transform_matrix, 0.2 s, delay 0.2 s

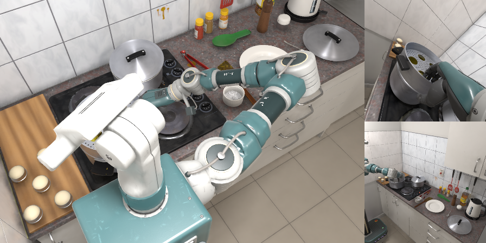R 448 -185 155, 12 30 -95, 40 86 32, 47, tips 15 16 124, 21 78 125, 4 78 125, -12 78 122, -28 80 109. Base. Camera -178 56 1084, 49 -30 -82, -52 -85 -1
matrix: -0.907 0.405 0.116 0.448 0.420 0.857 0.297 -0.185 0.021 0.318 -0.948 0.155; gripper: 0.047; thumb: 0.015 0.016 0.124; index: 0.021 0.078 0.125; middle: 0.004 0.078 0.125; ring: -0.012 0.078 0.122; little: -0.028 0.080 0.109
base: 0.000 0.000 0.000

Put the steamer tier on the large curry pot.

matrix: -0.921 0.377 0.101 0.443 0.388 0.865 0.318 -0.170 0.033 0.332 -0.943 0.159; ring: -0.012 0.078 0.121
